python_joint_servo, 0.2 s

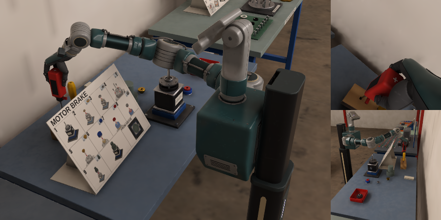R joints 93 15 -70 58 63 -75 33, 739 -2 1004, 2 6 -100, 98 17 3, 35, tips 19 20 125, 23 71 126, 6 70 125, -10 43 56, -22 41 51. Torso joints 570. Base. Camera -276 972 1803, 41 -71 -57, -87 -48 -2
arm.servo_j([1.622, 0.258, -1.215, 1.013, 1.099, -1.301, 0.568])
arm.gripper.move(0.035)
arm.move_thumb(0.019, 0.020, 0.125)
arm.move_index(0.023, 0.071, 0.126)
arm.move_middle(0.006, 0.070, 0.125)
arm.move_ring(-0.010, 0.043, 0.056)
arm.move_little(-0.022, 0.041, 0.051)
torso.move(0.570)
base.move(0.000, 0.000, 0.000)

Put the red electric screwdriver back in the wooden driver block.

arm.servo_j([1.614, 0.263, -1.216, 1.024, 1.093, -1.297, 0.575])
arm.gripper.move(0.021)
arm.move_thumb(0.021, 0.064, 0.106)
arm.move_index(0.021, 0.047, 0.117)
arm.move_middle(0.005, 0.049, 0.116)
arm.move_ring(-0.010, 0.043, 0.055)
arm.move_little(-0.021, 0.041, 0.052)
